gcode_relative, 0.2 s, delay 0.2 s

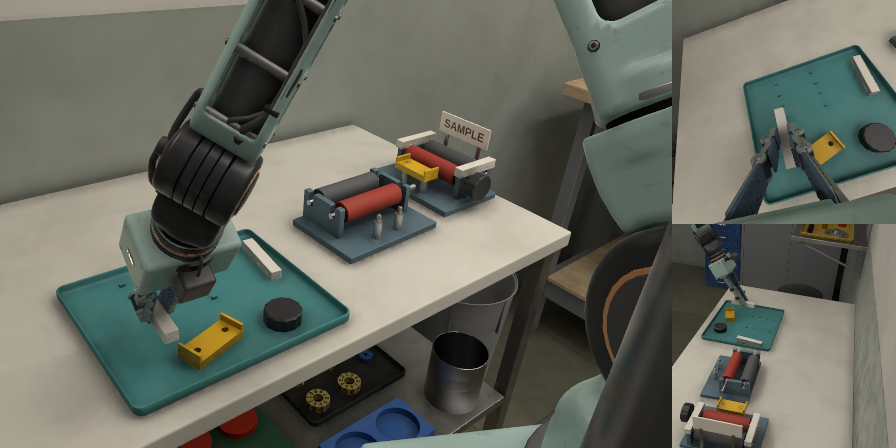R 426 320 71, 51 23 -83, 41 -91 0, 16. Camera -166 258 517, 84 -20 -50, -19 -98 7

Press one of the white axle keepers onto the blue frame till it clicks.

G91 G1 X31.1 Y-36.3 Z5.6 A0.1 B-0.1 C0.6 S6.6
